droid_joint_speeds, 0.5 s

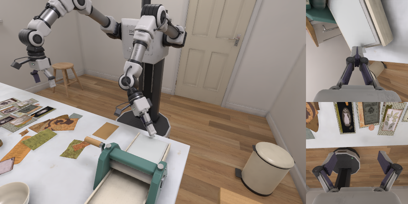R joints 120 0 68 0 -52 0, 680 -247 115, 0 0 -100, 0 -100 0, 96. L joints 112 -6 79 -77 -43 32, 705 347 63, 34 66 -67, -47 -49 -73, 0. Torso joints 578. Camera 1145 500 457, -82 -30 -49, -38 92 7

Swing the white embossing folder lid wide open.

[0.00, 0.00, 0.00, 0.00, 0.00, 0.00, 0.00, -0.08, -0.10, -0.03, 0.18, -0.07, -0.01, 1.00, 0.000]
